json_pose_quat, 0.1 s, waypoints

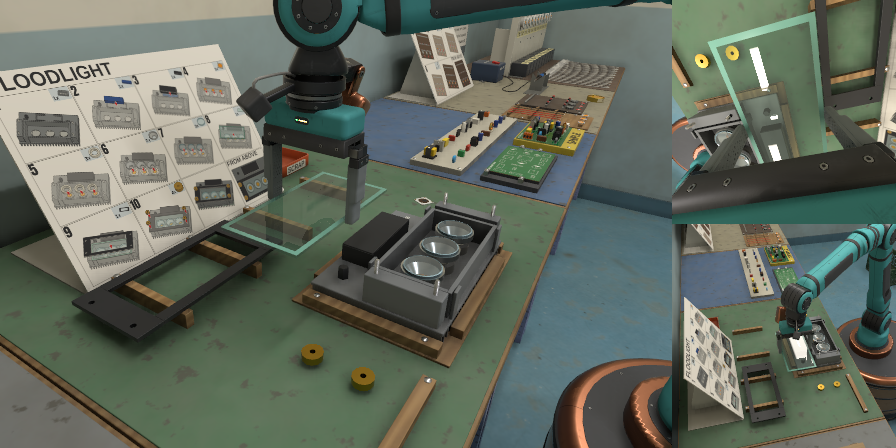R 504 578 138, 0 0 -100, 95 31 0, 105. Camera 86 911 388, 66 -59 -47, -65 -76 4
{"arm": {"position": [0.504, 0.578, 0.138], "rotation": [0.000, 0.588, 0.809, 0.002], "gripper": 0.105}}

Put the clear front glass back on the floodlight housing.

{"arm": {"position": [0.456, 0.522, 0.137], "rotation": [-0.001, 0.592, 0.806, 0.002], "gripper": 0.095}}
